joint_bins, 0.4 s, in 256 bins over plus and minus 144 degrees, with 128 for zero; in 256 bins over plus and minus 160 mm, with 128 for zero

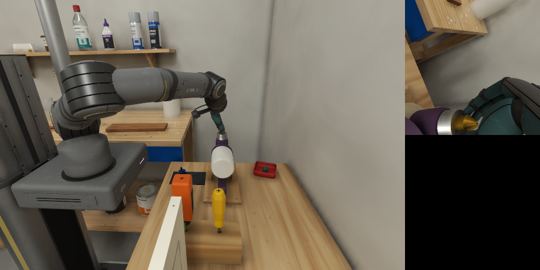R joints 51 67 89 109 -48 44 -61, 465 193 219, 33 8 -94, -19 98 2, 19, tips 11 23 104, 17 55 105, 4 54 104. Torso joints 564. Base. Camera 452 -500 486, -8 92 -38, 100 7 -2

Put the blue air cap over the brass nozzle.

132 127 134 132 131 131 127 156 129 115 128 128 141 128 128 142 129 128 128 128 128
